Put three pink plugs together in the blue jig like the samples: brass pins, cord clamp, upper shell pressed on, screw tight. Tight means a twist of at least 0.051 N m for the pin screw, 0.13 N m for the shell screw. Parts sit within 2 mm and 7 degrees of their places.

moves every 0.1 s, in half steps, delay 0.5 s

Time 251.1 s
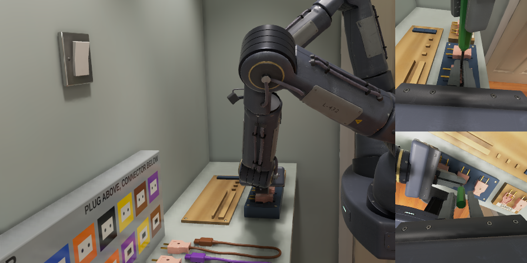C511 R544570526500600500454500589024e605465541 L544592528522540589597500476004e531505429

R502498500500378500500
R500500500500376500500
R502500500500378500500
R502498500500380500500
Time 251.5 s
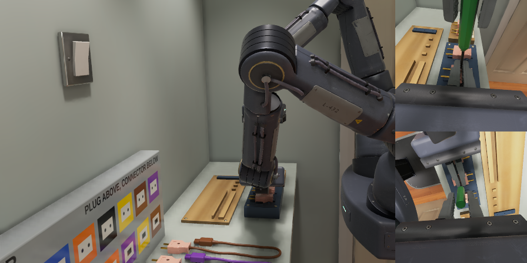C511 R544570526500600500402500519024e604466547 L544592528522540589597500476004e531505429

R502498502500378500500e496504517
R502500502500378502500
R504500499500384500476
R502498500500430500500
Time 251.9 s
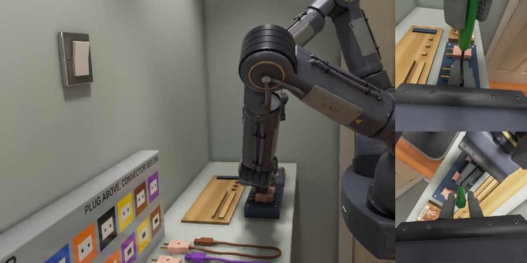C511 R544570526500600500424500435024e602467553 L544592528522540589597500476004e531505429

R500498500498474500500
hold
R502500500500508500500
R502502498500548500500
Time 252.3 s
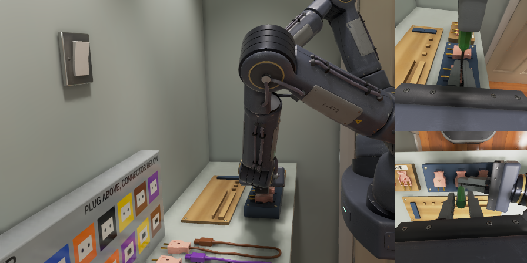C511 R544570526500600500501500400024e601468558 L544592528522540589597500476004e531505429

R502504500500592500500
R502504500500614500500
R502504500500618500500
R502504500500618502500e506494470 L502500500
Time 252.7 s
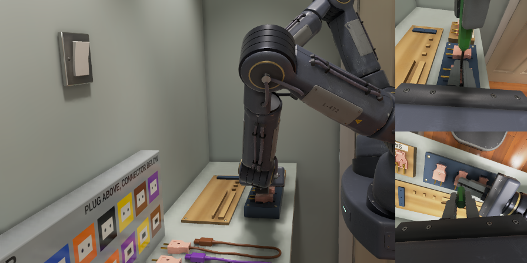C511 R544570526500600500511500401015e601469558 L544592528522540589597500476004e531505429

R502504500500620502500 L502498500
R502504500500620502500
R502504500500620500500
R502504500500618500500
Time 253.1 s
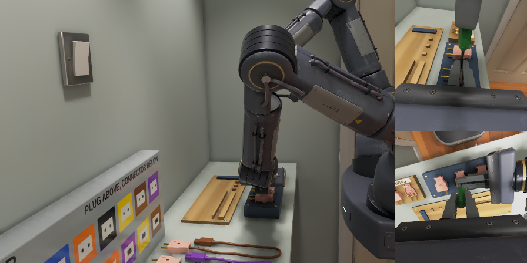C511 R544570526500600500442500419015e602467555 L544592528522540589597500476004e531505429

R502504500500620500500e505494466
R502504500500622502500
R502504500500620502500
R502504502498618500500
